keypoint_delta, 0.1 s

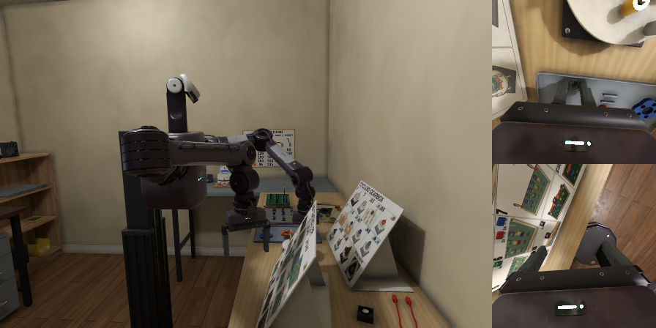R -10 381 810, 0 100 0, -95 0 -30, 110. L 244 529 1225, 0 100 0, -100 0 8, 23. Base. Camera 545, 0 15 99, 100 3 0

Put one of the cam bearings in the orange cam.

R500500500 L500494500523501498478501502 B500500500
